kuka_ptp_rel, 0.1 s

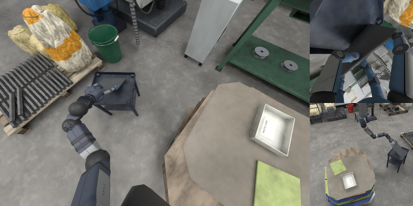R joints -75 29 83 55 -53 -22, 325 513 576, 63 47 -62, 50 37 78, 2, tips 0 -16 144, 93 4 144, 0 2 144, -91 4 144. Torso joints 32. Base. Camera 246 32 1175, 30 21 -93, 57 -82 0

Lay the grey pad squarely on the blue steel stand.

PTP_REL {A1 -0.64, A2 -0.28, A3 -1.70, A4 -0.16, A5 0.35, A6 1.89}
GRIP(0.0)
SET_ring({ring_x 1.0, ring_y 0.6, ring_z 0.0})
